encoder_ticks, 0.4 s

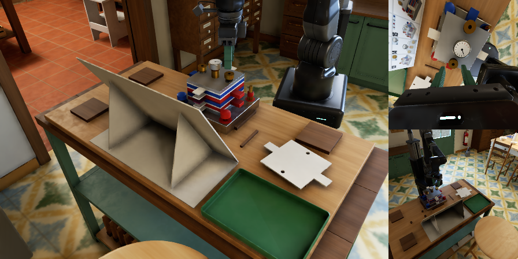R joints 24 16 85 0 79 55, 409 -229 214, 0 0 -100, -98 -19 0, 39. Torso joints 328. Base. Camera 1228 34 645, -71 -34 -62, -39 92 -6
2324,2226,3020,2046,2946,2674,39,328,0,0,2048

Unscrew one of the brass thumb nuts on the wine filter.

2323,2244,3063,2045,2884,3285,39,328,0,0,2048
